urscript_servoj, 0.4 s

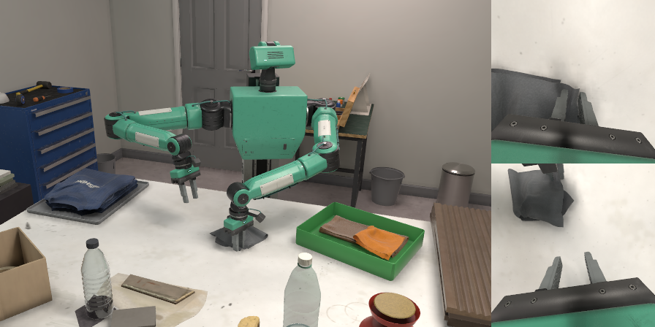R joints 69 81 -72 130 -94 76 2, 443 -344 949, 16 18 -97, 73 -68 -1, 41. L joints 81 -9 -102 62 -93 77 -65, 583 -170 814, -1 1 -100, 67 -74 -1, 20. Torso joints 618. Base. Camera 2039 -301 1687, -93 10 -35, 10 100 2
servoj([1.2009, 1.4170, -1.2537, 2.2721, -1.6489, 1.3267, 0.0284]) # right
rq_move(161) # right
servoj([1.4094, -0.1570, -1.7794, 1.0904, -1.6286, 1.3419, -1.1299]) # left
rq_move(210) # left
set_torso([0.618])
set_base([0.000, 0.000, 0.0000])

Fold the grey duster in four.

servoj([1.2021, 1.4161, -1.2529, 2.2706, -1.6472, 1.3282, 0.0276]) # right
servoj([1.4111, -0.1180, -1.7900, 1.1694, -1.6692, 1.2934, -1.0805]) # left
rq_move(233) # left
set_base([0.000, 0.000, -0.0003])
